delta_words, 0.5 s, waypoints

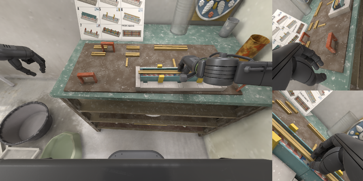R 198 365 344, 0 97 25, -8 -25 97, 2, tips 14 30 104, 20 45 105, 6 44 105, -8 35 47, -18 35 43. L -358 302 286, 0 100 0, -71 0 -70, 15, tips 12 -25 105, 20 -53 106, 5 -53 105, -9 -34 55, -18 -33 50. Base. Head 0 56. Camera 1183, 0 83 56, 100 0 0

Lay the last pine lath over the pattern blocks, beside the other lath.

R down 4 tipnear 9 close 2t501513496i499494498m499494497r500500500l500500500 L left 1 ccw 1t500500500i500500500m500499500r500500500l500500500 B500500500
